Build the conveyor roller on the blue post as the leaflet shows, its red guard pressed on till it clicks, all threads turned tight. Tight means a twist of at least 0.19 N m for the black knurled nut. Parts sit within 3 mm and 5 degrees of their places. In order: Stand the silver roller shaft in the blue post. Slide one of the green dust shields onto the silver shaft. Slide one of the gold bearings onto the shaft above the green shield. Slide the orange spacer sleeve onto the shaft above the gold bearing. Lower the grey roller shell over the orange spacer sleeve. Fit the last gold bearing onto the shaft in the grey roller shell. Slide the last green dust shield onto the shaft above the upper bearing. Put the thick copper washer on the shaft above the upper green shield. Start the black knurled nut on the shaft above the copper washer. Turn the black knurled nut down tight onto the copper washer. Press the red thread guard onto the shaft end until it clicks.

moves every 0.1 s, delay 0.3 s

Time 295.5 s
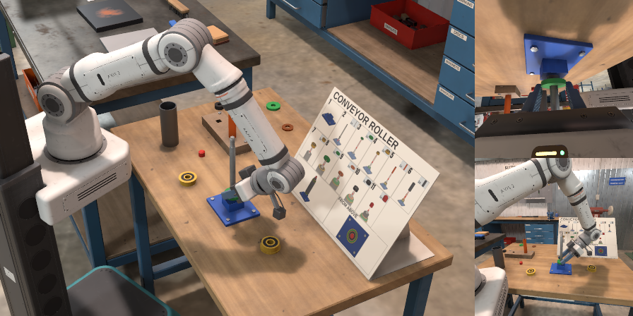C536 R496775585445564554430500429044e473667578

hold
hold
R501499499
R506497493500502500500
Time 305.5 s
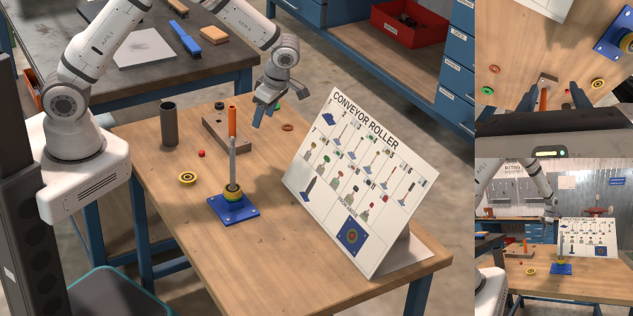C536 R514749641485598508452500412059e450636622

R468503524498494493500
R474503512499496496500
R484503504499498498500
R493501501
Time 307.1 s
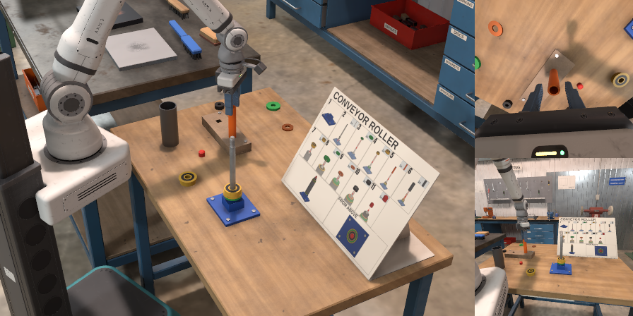C536 R497759658500600500464500407042e440632633

hold
R500500500
R500500500501500500475
hold
hold
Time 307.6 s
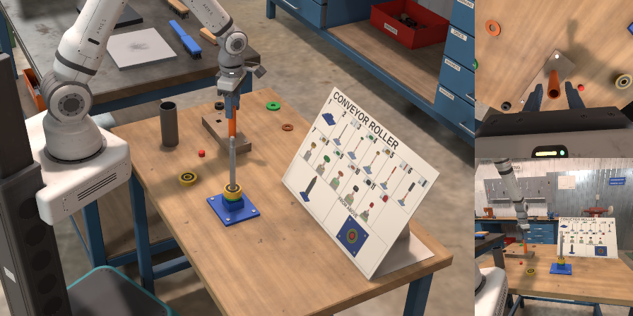C536 R497761658500600500464500407042e441632633

hold
hold
hold
R500498500
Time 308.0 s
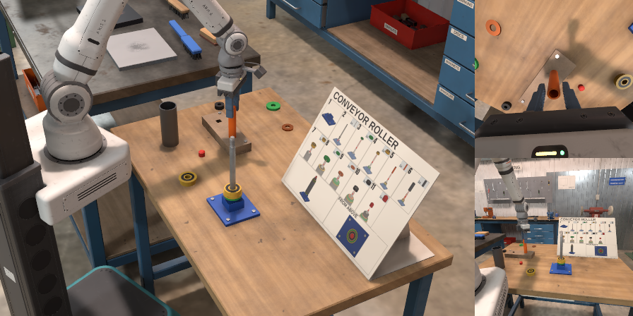C536 R497761658500600501464501407023e441632633

R500490500
R500479499500500500490
R500467495
R501458488
R501456475500499500500
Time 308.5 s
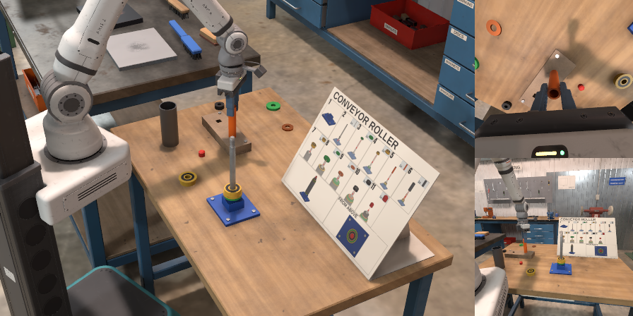C536 R497758658500600500464500407022e438630632

R501458461500498500500
R502461453500498501500
R502464449499498501500
R503467448499497500500
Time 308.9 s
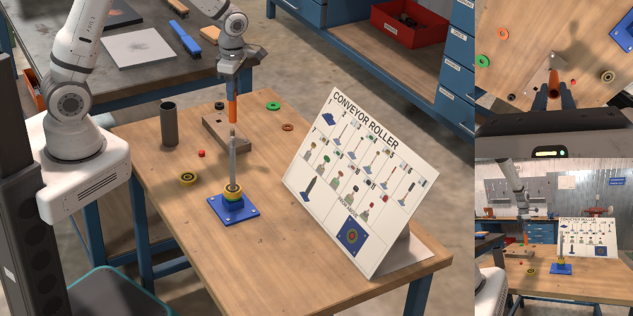C536 R497740650500600501465501406022e427624623

R503469446499497500500
R503471445500497500500
R503473444500497500500
R503475443499498500500
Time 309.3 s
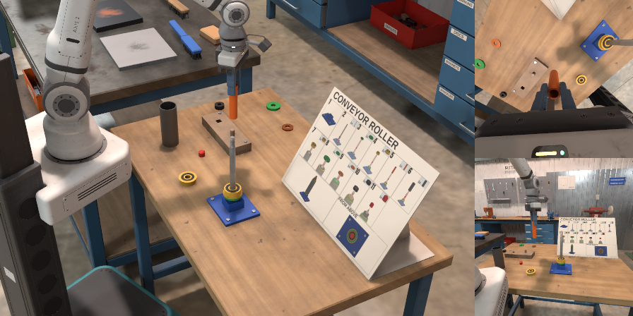C536 R498725628500600501469501405022e418620615

R503477443499498500500
R503480446499498500500
R502484451
R502492463499499500500
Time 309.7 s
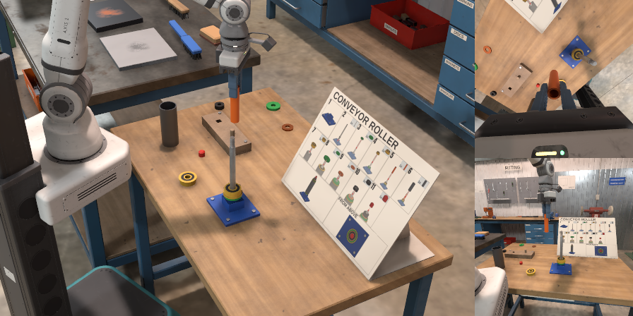C536 R499714604500600501472501404022e414619610

R502499476
R502502489
R500501497
hold
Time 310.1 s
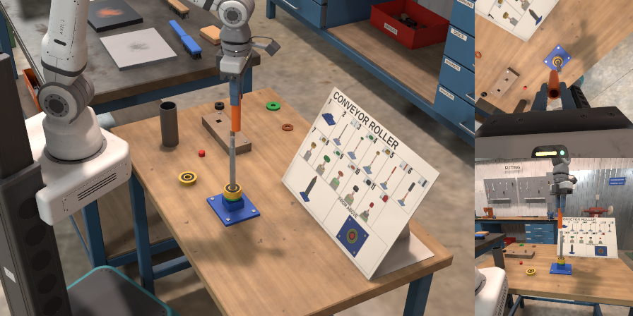C536 R500708584500600500474500403022e415620606

R500499500
R500500500
R495503501
R490505502
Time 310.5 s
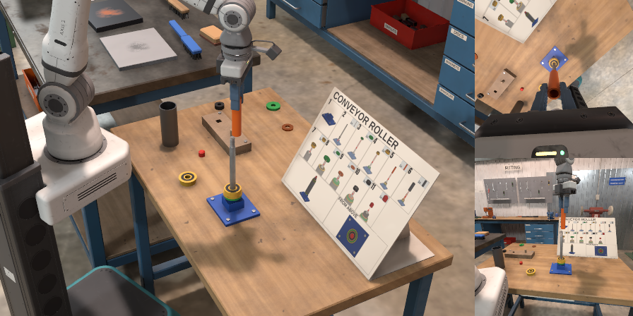C536 R500709584500600500474500403022e416620606

R492505502
R497507501
R500510500
R500512500
